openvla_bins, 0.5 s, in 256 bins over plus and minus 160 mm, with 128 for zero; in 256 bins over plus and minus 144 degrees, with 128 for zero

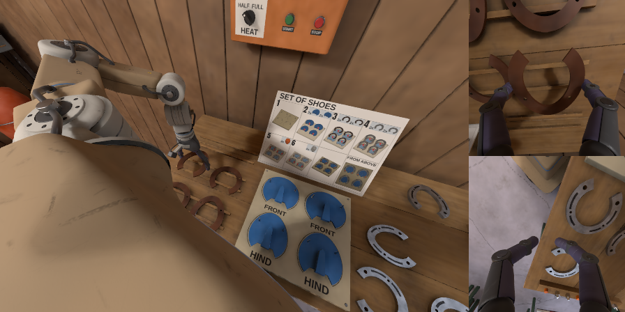R 426 413 311, 0 63 78, 11 -77 62, 27, tips 0 -22 146, 0 21 146. L -162 23 678, 1 63 78, -89 -35 29, 112, tips 0 64 147, 0 -64 148. Base. Head 49 51. Camera 600, 0 -63 -78

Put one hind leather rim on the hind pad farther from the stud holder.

128 128 128 128 128 128 54 128 128 128 128 128 128 207 156 89 128 127 127 196 128 128 128 128 128 128 128 128 128 128 128
